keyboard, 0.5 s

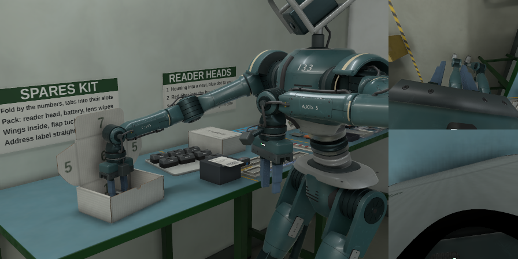R -263 517 1308, 1 100 0, 61 0 79, 40. L 181 365 972, -1 100 0, -40 0 92, 36. Base. Camera 1346, 0 22 98, 100 2 0

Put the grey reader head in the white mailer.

R> f1 z30
